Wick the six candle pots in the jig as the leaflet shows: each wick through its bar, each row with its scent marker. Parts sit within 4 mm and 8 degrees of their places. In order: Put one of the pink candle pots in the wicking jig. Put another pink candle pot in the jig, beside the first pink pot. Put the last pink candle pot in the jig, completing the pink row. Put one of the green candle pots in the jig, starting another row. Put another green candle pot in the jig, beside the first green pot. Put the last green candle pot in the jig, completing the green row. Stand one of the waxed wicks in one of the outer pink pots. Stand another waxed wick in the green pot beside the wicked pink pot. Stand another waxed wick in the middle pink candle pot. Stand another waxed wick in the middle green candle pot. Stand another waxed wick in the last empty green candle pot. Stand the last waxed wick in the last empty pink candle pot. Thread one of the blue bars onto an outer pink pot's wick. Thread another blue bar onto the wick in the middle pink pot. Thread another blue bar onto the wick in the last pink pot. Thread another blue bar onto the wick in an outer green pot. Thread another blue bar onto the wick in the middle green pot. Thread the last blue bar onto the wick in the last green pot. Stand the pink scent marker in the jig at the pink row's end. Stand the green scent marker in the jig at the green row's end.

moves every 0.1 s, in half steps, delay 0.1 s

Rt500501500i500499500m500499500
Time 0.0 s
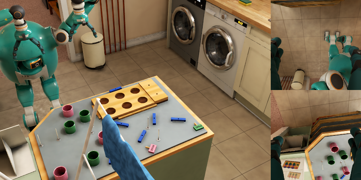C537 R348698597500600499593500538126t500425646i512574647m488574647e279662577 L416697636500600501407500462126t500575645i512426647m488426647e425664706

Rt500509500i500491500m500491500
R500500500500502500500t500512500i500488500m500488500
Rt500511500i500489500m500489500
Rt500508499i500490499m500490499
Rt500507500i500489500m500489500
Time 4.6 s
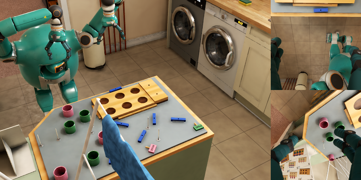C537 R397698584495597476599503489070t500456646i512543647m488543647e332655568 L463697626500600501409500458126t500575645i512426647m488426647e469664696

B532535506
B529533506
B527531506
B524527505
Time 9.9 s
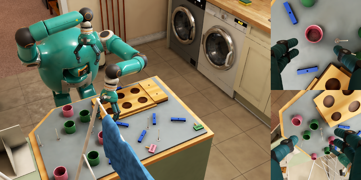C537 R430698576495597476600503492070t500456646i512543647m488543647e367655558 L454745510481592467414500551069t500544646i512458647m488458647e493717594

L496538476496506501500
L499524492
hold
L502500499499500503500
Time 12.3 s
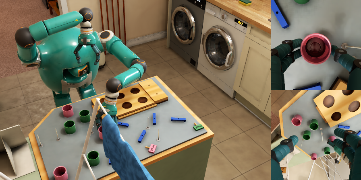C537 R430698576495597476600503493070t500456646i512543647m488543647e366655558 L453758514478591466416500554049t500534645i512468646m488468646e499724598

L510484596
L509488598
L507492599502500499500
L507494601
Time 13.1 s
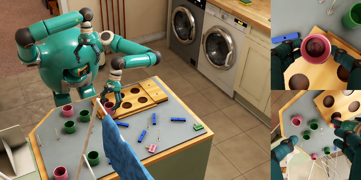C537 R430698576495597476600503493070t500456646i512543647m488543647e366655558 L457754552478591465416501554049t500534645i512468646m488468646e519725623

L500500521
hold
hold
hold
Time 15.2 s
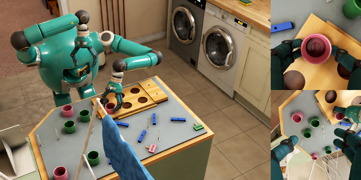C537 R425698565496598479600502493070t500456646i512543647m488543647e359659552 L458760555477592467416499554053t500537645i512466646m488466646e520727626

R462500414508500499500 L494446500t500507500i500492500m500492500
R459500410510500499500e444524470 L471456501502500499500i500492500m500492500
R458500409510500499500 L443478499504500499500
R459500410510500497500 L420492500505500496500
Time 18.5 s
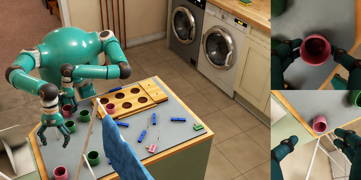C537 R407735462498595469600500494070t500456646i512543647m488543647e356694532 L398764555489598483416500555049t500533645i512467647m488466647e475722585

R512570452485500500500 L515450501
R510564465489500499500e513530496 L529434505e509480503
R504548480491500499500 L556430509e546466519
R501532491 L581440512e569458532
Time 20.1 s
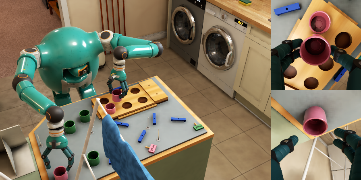C537 R409752452498591459600500495070t500456646i512543647m488543647e359702531 L472747565489598483416500554049t500533645i512468646m488467646e523715631

L542536505500500500500e515506541
L520528502
L506514500
L502504499
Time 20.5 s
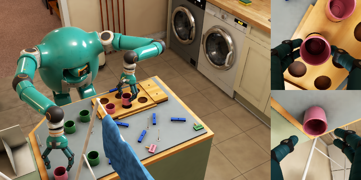C537 R409752452498591459600500495070t500456646i512543647m488543647e359702531 L479754566489598483416500554049t500533645i512468646m488467646e525716637

hold
hold
L498508501
L496518499499500498500
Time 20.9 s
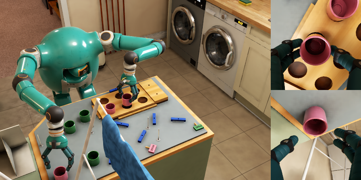C537 R409752452498591459600500494070t500456646i512543647m488543647e359702531 L479755566489598483416500554049t500533645i512468646m488467646e525716637

L496518499
L498514501
L500512500
L500514500
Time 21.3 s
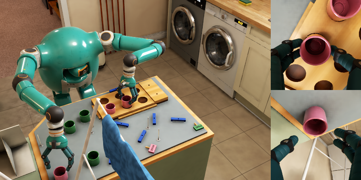C537 R409752452498591459600500494070t500456646i512543647m488543647e359702531 L479758566490598482416501554049t500533645i512468646m488467646e525718637

L500516500
L500516500
hold
L500502500
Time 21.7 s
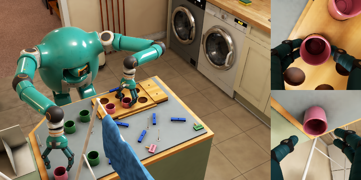C537 R409752452498591459600500494070t500456646i512543647m488543647e359702531 L479761566489598483416501554049t500533645i512468646m488467646e525719637

hold
hold
R499512503t500505500i500495500m500495500 Lt500494499i500504499m500505499
R499526503 Lt500499500i500501500m500501500
R498534501503500501500t500505500i500495500m500495500 L500494500t500502500i500498500m500498500
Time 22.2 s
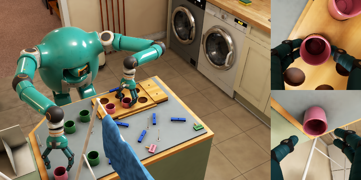C537 R409754452498591459600500494066t500458646i512541647m488541647e359703530 L479761566489598482416501554049t500534645i512467646m488467646e525719637

R499534503t500505500i500495500m500495500 L500484500t500503500i500497500m500497500
R499532503t500505500i500495500m500495500 L502462499t500504500i500496500m500496500
R498526501t500505500i500495500m500495500 L504442501t500508500i500492500m500492500
R500518500t500505500i500495500m500495500 L517434507503496501500i500492500
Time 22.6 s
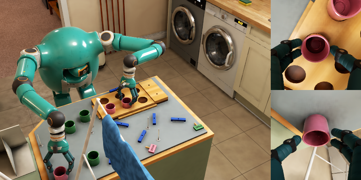C537 R408761452497592460600500494055t500464646i512536647m488536647e358706530 L479756566489598482416501554056t500537645i512464646m488463646e525716636

R502512499t500505500i500495500m500499500 L537434511504490501500t500506500
Rt500501500i500499500 L569448518506484500500
Rt500505499i500497499m500497499 L594462524508480499500
R500502500t500509498i500494499m500493499 L603476528508478499500
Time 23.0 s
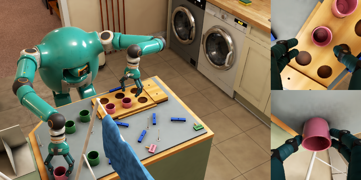C537 R409763452498592460600500494051t500466646i512533647m488535647e359707530 L490743569491598485411499547069t500544645i512458646m488458646e526710642

R500500500t500512497i500492498m500491498 L606484529508476499500
R500488500500498500500i500492499 L608490528508472499500
R503472503i500491499m500491499 L608494528510472497500
R511450515500494500500t500511498 L608496528510472497500e500484527
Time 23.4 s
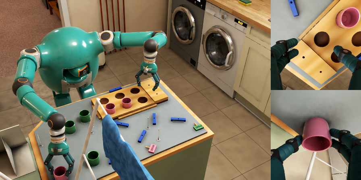C537 R409761452498592460600500495049t500467645i512533646m488533646e358706530 L513740575493599489404496529069t500544645i512457646m488457646e528708651

R522438531502490499500 L608498528510472497500
R537438551502488499500 L608498530507472496500
R550448570504486501500e496460508 L608500530507472496500
R558462582504484501500e501462508 L608500528507474496500
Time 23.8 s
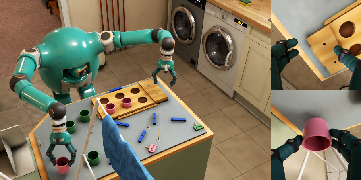C537 R415749461501592461600500503049t500467645i512533647m488533647e356698531 L537739581496600495400497508070t500544645i512457646m488457646e528706654

R564472587503482501500e505470509 L605500527507476496500
R562482589504480501500e509478508 L597502526505480496500
R564484589504478501500 L583500522505486496500
R564492589504478501500 L559500515503492497500
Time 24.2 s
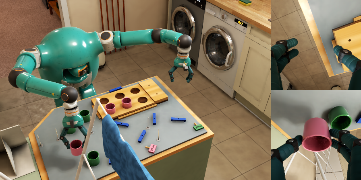C537 R428743479506593464599501517049t500467645i512533647m488533647e358692532 L559739588498600499400498491070t500544645i512457646m488457646e527705650

R565496590502478499500 L536500507501494497500
R565498590502478499500 L518500503
R564498589502478499500e533488512
R564500589502476499500e534488514
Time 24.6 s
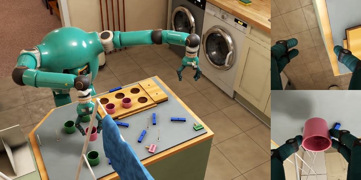C537 R443743499511593466594500533049t500467645i512533647m488533647e364691534 L566739589499600500401499487070t500544645i512457646m488457646e527705648

R564500589502476499500e537492516
R562502589502476499500e543498516
R564498589502476499500e547494521
R565498590501476497500
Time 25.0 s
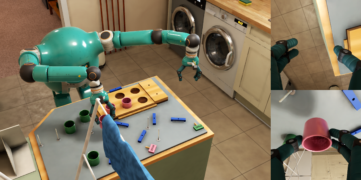C537 R457743518517594469587500549049t500467645i512533647m488533647e373689538 L566739589499600500401499488070t500544645i512457646m488457646e527705648

R565500590499476498500
R564502589499476498500
R564500589499476498500
R564502587499478498500e554498537
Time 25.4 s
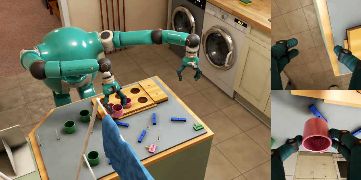C537 R471743537524593473577499564049t500467645i512533647m488533647e385690544 L566739589500600500401500488070t500544645i512457646m488457646e527705648

R564504589497480497500
R564506589497480497500
R562508589497480497500
R564514587499482496500
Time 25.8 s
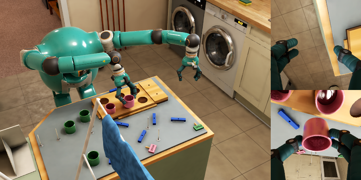C537 R486744557529592475566499575049t500467645i512533647m488533647e397691554 L566739589500600500401500488070t500544645i512457646m488457646e527705648

R561520585499484498500e556514557
R553528573497486499500e549514556
R542534558497488497500e537516543
R524534536499492498500
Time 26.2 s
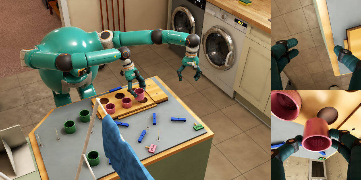C537 R498749574532592477557500582049t500467645i512533647m488533647e408694565 L566739589499600500401499488070t500544645i512457646m488457646e527705648

R512526517499496498500
R503514503
R501506502
R500500500
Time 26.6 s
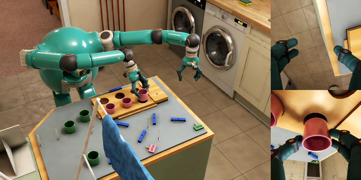C537 R501754577534591478555500584049t500467645i512533647m488533647e410696566 L566739589499600500401499488070t500544645i512457646m488457646e527705648

hold
hold
R497504499503500503500
R497508497506500506500
R499512498
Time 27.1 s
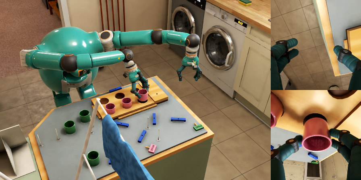C537 R500755577533592479555499584049t500467645i512533647m488533647e410697566 L566739589499600500401499488070t500544645i512457646m488457646e527705648

R500512500
R500512500
R499514498
R499516498
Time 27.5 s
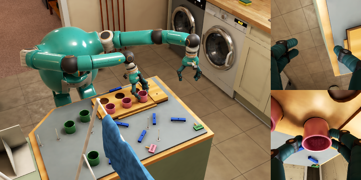C537 R500757577532593480555499584049t500467645i512533647m488533647e410699566 L566739589499600500401499488070t500544645i512457646m488457646e527705648

R500514500
R499508503
R498504501
hold
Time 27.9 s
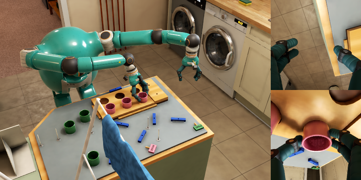C537 R500760577532593480555499584049t500467645i512533647m488533647e410700566 L566739589499600500401499488070t500544645i512457646m488457646e527705648

hold
Rt500505499i500495499m500495499
R500500500t500499500i500499500m500499500
Rt500498500i500502500m500502500
Rt500497500i500503500m500503500
Rt500497500i500504500m500504500
Rt500492500i500508500m500508500
Rt500492500i500508500
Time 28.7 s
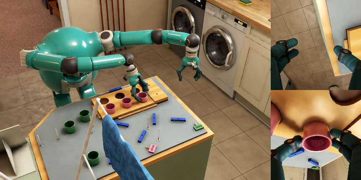C537 R500760577532593480555499584058t500463645i512537647m488538647e410700566 L566739589499600500401499488070t500544645i512457646m488457646e527705648

hold
hold
Ri500501500
R500498500
R500492500
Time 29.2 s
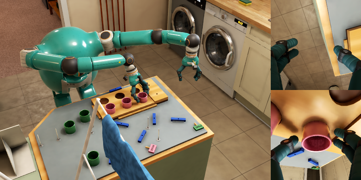C537 R500760577532593480555499584069t500457645i512543647m488543647e410700566 L566739589499600500401499488070t500544645i512457646m488457646e527705648

R500474500
R502450499
R487448492501500502500
R458466480504500507500
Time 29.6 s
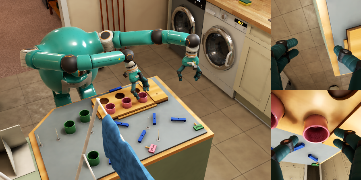C537 R499751576531593480555499584069t500456645i512543647m488543647e409696566 L566739589499600500401499488070t500544645i512457646m488457646e527705648

R434486471507500510500e456478449
R419496463509500514500e447484441
R410500462509500516500e443488441
R407500460512500519500
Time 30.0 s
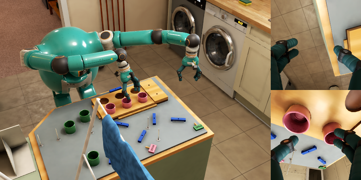C537 R482750569523596486555499584069t500456645i512543647m488543647e398693553 L566739589499600500401499488070t500544645i512457646m488457646e527705648

R409500460513500521500
R411502459513500521500
R411502459513500521500e443500460
R409500460513500521500
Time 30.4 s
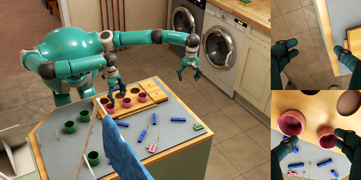C537 R462750561509600495554499584069t500456645i512543647m488543647e385693543 L566739589499600500401499488070t500544645i512457646m488457646e527705648

R409500460514500523500
R411502459514500523500
R411502459511500520500e445502474
R411502459510500518500e440500475
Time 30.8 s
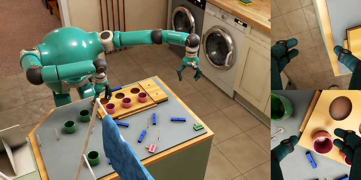C537 R442750552494600505554500584069t500456645i512543647m488543647e372694536 L566739589499600500401499488070t500544645i512457646m488457646e527705648

R414502462509500516500e445506478
R424506466509500514500e450506482
R441506473506500511500
R461506483504500507500
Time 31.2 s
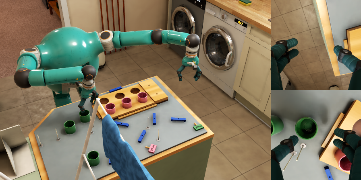C537 R426751545485598510554500584069t500456645i512543647m488543647e360695532 L566739589499600500401499488070t500544645i512457646m488457646e527705648

R478506490
R491502497501500502500
hold
hold
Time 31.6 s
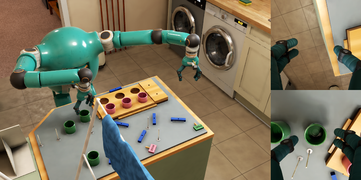C537 R423751544483598512554500584069t500456645i512543647m488543647e358696532 L566739589499600500401499488070t500544645i512457646m488457646e527705648

R502500499
R501508497t500505500i500495500m500495500
R499520496
R499530496t500505500i500495500m500495500
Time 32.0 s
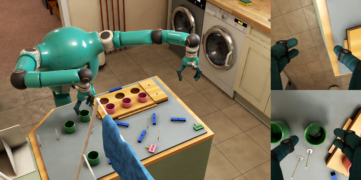C537 R423753544483598512554500584064t500459645i512540647m488540647e358697531 L566739589499600500401499488070t500544645i512457646m488457646e527705648

R499536498498500501500t500505500i500495500m500495500
R500536500t500505500i500495500m500495500
R500530500t500505500i500495500m500495500
R500522500t500505500i500495500m500495500
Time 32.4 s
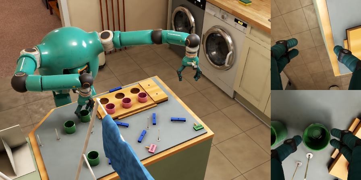C537 R423760543482598511555501584053t500465645i512535647m488535647e359700531 L566739589499600500401499488070t500544645i512457646m488457646e527705648

R500514500t500505500i500495500m500495500
R500508500t500501500i500499500m500499500
Rt500504499i500497499m500497499
Rt500509498i500494499m500494499
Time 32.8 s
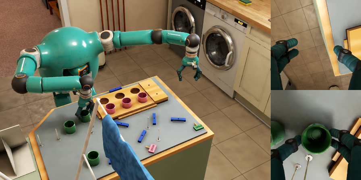C537 R423762543482598511554501584051t500466645i512533647m488533647e359701530 L566739589499600500401499488070t500544645i512457646m488457646e527705648

Rt500512497i500491498m500491498
R500496500t500511498
R500484500t500511498
R507468510i500491499e508480506
R519454527e523470512
